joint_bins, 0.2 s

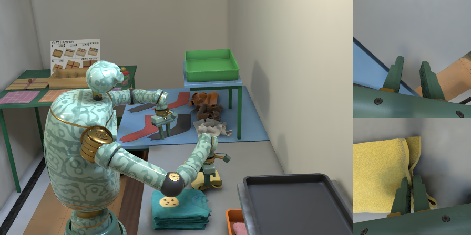R joints 75 30 -67 93 108 -114 94, 536 -131 31, 1 11 -99, 0 -99 -11, 6. L joints 68 59 -55 133 123 -128 47, 403 248 97, 7 -1 -100, -90 -43 -6, 27. Torso joints 245. Base. Camera 216 -1658 1027, 12 91 -40, 99 -15 -5

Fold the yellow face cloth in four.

138 124 124 127 138 122 137 17 128 128 128 128 128 128 128 64 128 128 128 128
